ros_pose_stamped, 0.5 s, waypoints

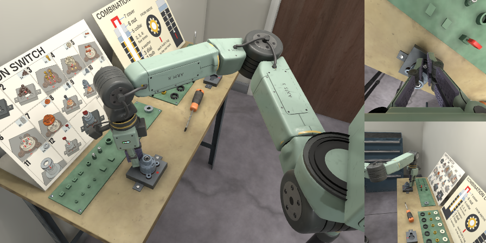R 647 -20 868, -8 -5 -100, 57 -82 0, 8. Base. Camera 359 332 1457, 28 -65 -71, -90 -43 4
pose: {position: {x: 0.6469, y: -0.0201, z: 0.8683}, orientation: {x: 0.954, y: 0.297, z: -0.043, w: 0.012}}
gripper: {position: 0.0076}
base: {forward: 0.0000, left: 0.0000, turn_left: 0.000}

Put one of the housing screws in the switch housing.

pose: {position: {x: 0.6481, y: -0.0206, z: 0.8652}, orientation: {x: 0.954, y: 0.296, z: -0.043, w: 0.012}}
gripper: {position: 0.0001}
base: {forward: 0.0000, left: 0.0002, turn_left: 0.000}
